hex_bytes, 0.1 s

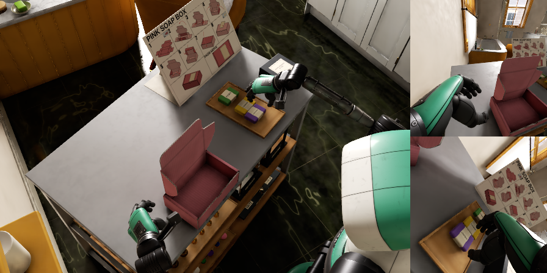R 191 1074 948, 8 98 20, -92 -1 40, 51, tips 15 14 125, 21 81 126, 4 78 126, -12 79 122, -28 80 110. L -132 975 461, 32 76 56, 80 10 -59, 47, tips 15 -16 125, 21 -78 125, 4 -78 126, -12 -78 122, -27 -80 109. Base. Camera 1904, -1 81 59, 100 1 0

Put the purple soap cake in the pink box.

7FE8067FB7DE7F573E2188007B480280084980280085280380083B8007FE8377EC800800800800800800840800800800800800800800800800800800800800800800800800800
